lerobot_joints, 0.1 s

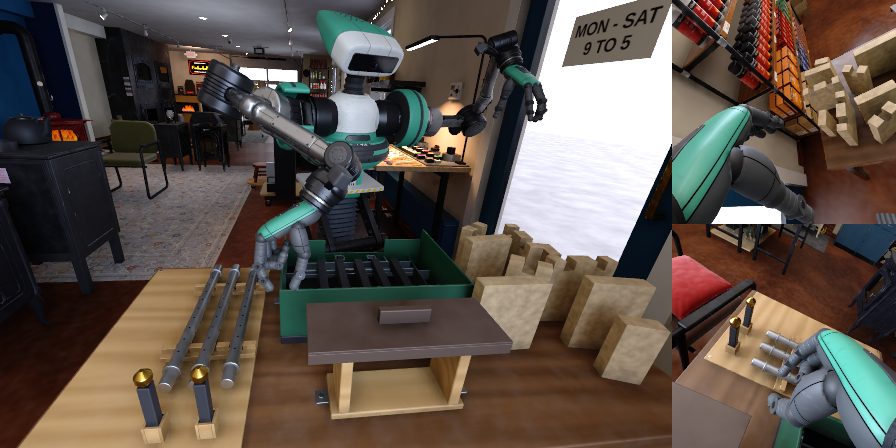R joints 118 44 -127 85 -105 92 -29, 575 -381 170, 27 -7 -96, -31 -95 -2, 13, tips 15 27 124, 15 66 125, 6 43 74, -10 41 66, -21 39 59. L joints -8 85 65 125 94 -102 31, 352 362 426, 1 1 -100, -100 0 -1, 96, tips 15 12 123, 21 -106 124, 4 -106 125, -13 -107 122, -28 -104 102. Torso joints 245. Base. Camera 996 -485 455, -84 39 -38, 41 91 4
{"right_j1.pos": 118.2, "right_j2.pos": 44.1, "right_j3.pos": -126.8, "right_j4.pos": 84.7, "right_j5.pos": -105.2, "right_j6.pos": 92.1, "right_j7.pos": -28.8, "right_grip.pos": 13, "right_thumb_x.pos": 15.1, "right_thumb_y.pos": 27.3, "right_thumb_z.pos": 123.8, "right_index_x.pos": 15.3, "right_index_y.pos": 66.3, "right_index_z.pos": 124.9, "right_middle_x.pos": 6.5, "right_middle_y.pos": 43.5, "right_middle_z.pos": 73.8, "right_ring_x.pos": -9.9, "right_ring_y.pos": 40.6, "right_ring_z.pos": 65.8, "right_little_x.pos": -20.8, "right_little_y.pos": 38.9, "right_little_z.pos": 59.5, "left_j1.pos": -8.3, "left_j2.pos": 85.0, "left_j3.pos": 65.2, "left_j4.pos": 124.6, "left_j5.pos": 94.2, "left_j6.pos": -102.1, "left_j7.pos": 30.7, "left_grip.pos": 100, "left_thumb_x.pos": 15.0, "left_thumb_y.pos": 12.0, "left_thumb_z.pos": 123.1, "left_index_x.pos": 21.1, "left_index_y.pos": -105.7, "left_index_z.pos": 124.2, "left_middle_x.pos": 4.0, "left_middle_y.pos": -106.2, "left_middle_z.pos": 125.3, "left_ring_x.pos": -12.6, "left_ring_y.pos": -106.9, "left_ring_z.pos": 121.5, "left_little_x.pos": -28.2, "left_little_y.pos": -104.4, "left_little_z.pos": 102.2, "t1.pos": 245.1, "forward.pos": 0.0, "left.pos": 0.0, "turn_left.pos": 0.0}

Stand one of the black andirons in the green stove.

{"right_j1.pos": 115.0, "right_j2.pos": 45.2, "right_j3.pos": -124.3, "right_j4.pos": 75.5, "right_j5.pos": -108.9, "right_j6.pos": 88.9, "right_j7.pos": -36.3, "right_grip.pos": 17, "right_thumb_x.pos": 14.8, "right_thumb_y.pos": 24.4, "right_thumb_z.pos": 124.0, "right_index_x.pos": 14.7, "right_index_y.pos": 69.0, "right_index_z.pos": 125.1, "right_middle_x.pos": 5.8, "right_middle_y.pos": 43.8, "right_middle_z.pos": 73.9, "right_ring_x.pos": -10.0, "right_ring_y.pos": 40.4, "right_ring_z.pos": 66.3, "right_little_x.pos": -20.8, "right_little_y.pos": 38.9, "right_little_z.pos": 59.8, "left_j1.pos": -8.9, "left_j2.pos": 85.1, "left_j3.pos": 65.8, "left_j4.pos": 124.5, "left_j5.pos": 94.3, "left_j6.pos": -102.1, "left_j7.pos": 30.7, "left_grip.pos": 100, "left_thumb_x.pos": 15.0, "left_thumb_y.pos": 12.0, "left_thumb_z.pos": 123.1, "left_index_x.pos": 21.1, "left_index_y.pos": -105.7, "left_index_z.pos": 124.2, "left_middle_x.pos": 4.0, "left_middle_y.pos": -106.2, "left_middle_z.pos": 125.3, "left_ring_x.pos": -12.6, "left_ring_y.pos": -106.9, "left_ring_z.pos": 121.5, "left_little_x.pos": -28.2, "left_little_y.pos": -104.4, "left_little_z.pos": 102.2, "t1.pos": 244.7, "forward.pos": -0.1, "left.pos": 0.0, "turn_left.pos": 0.0}
